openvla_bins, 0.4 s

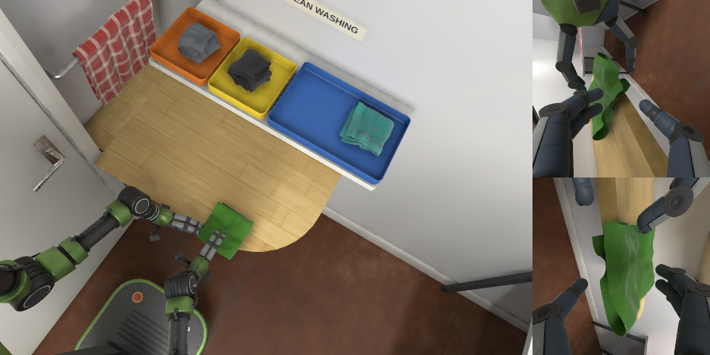R -169 224 1277, 42 -60 68, 28 -63 -73, 94, tips 0 -56 146, 12 55 147, -12 56 147. L -249 177 1280, 82 41 39, -51 21 84, 50, tips 0 34 146, 12 -33 147, -12 -33 147. Base. Camera 1284, 11 -36 -93

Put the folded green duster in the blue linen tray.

128 128 128 128 128 128 193 128 128 128 128 128 128 128 128 128 135 130 128 128 128 128 101 128 128 128 128 128 128 128 128 128 128 128 128
